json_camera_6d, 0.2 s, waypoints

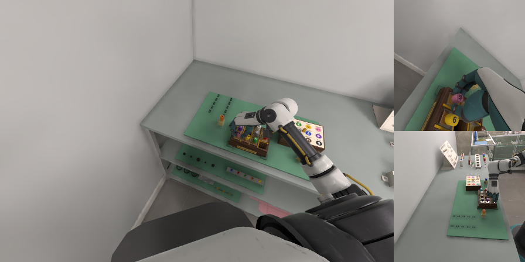R 188 13 728, -1 58 82, -89 -37 25, 19, tips 14 30 124, 24 64 126, 6 66 125, -10 43 56, -22 42 51. Base. Camera 674, 0 -60 -80
{"arm": {"position": [0.188, 0.013, 0.728], "rotation": [-0.447, 0.726, -0.522, -0.895, -0.370, 0.250], "gripper": 0.019, "thumb": [0.014, 0.030, 0.124], "index": [0.024, 0.064, 0.126], "middle": [0.006, 0.066, 0.125], "ring": [-0.010, 0.043, 0.056], "little": [-0.022, 0.042, 0.051]}, "base": [0.000, 0.000, 0.000]}

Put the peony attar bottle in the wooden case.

{"arm": {"position": [0.188, 0.013, 0.728], "rotation": [-0.447, 0.726, -0.522, -0.895, -0.370, 0.250], "gripper": 0.021, "thumb": [0.014, 0.029, 0.125], "index": [0.024, 0.064, 0.126], "middle": [0.006, 0.065, 0.125], "ring": [-0.010, 0.044, 0.055], "little": [-0.022, 0.042, 0.051]}, "base": [0.000, 0.000, 0.000]}
